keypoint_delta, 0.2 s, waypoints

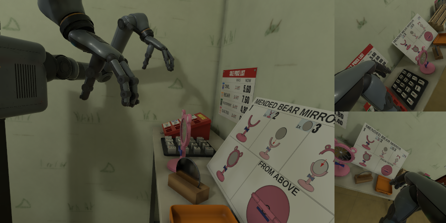R -125 49 424, 1 100 0, 96 -1 -27, 96, tips 17 -13 122, 29 106 124, 6 107 125, -18 107 121. L -48 -43 883, 1 100 0, -96 1 27, 96, tips 17 13 122, 29 -106 123, 6 -107 125, -18 -107 121. Base. Camera 309, 1 17 99, 100 -7 0

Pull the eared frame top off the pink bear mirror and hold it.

R506503499499499500499501500 L507503499498499500498501500 B538501521
